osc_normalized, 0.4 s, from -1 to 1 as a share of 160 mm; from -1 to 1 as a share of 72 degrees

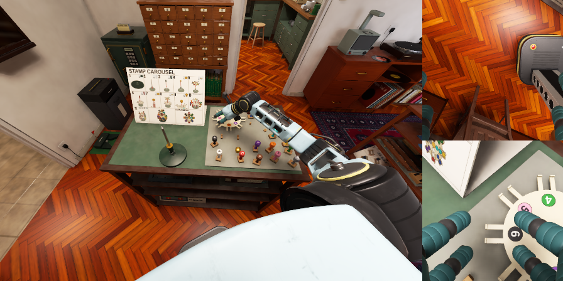R 599 -325 103, 60 19 -78, 30 -96 -1, 37, tips 19 -27 131, 19 27 131, -19 27 131, -19 -27 131. L 292 450 398, 0 0 -100, 0 -100 0, 112, tips 19 66 131, 19 -66 131, -19 -66 131, -19 66 131. Base. Head -26 52. Camera 120 -32 622, 55 -27 -79, -44 -90 0

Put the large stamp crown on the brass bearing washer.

[0.203, -0.343, -0.068, 0.039, -0.149, -0.033, 0.33, 0.000, 0.000, 0.000, 0.000, 0.000, 0.000, 0.000, 0.000, 0.000, 0.000, 0.000, 0.000, 0.000, -0.004, 0.001, 0.000, 0.000, 0.000, -1.00, 0.000, 0.000, 0.000, 0.000, 0.000, 0.000, 0.000, 0.000, 0.000, 0.000, 0.000, 0.000, 0.000, 0.000, 0.000, 0.000, 0.000]
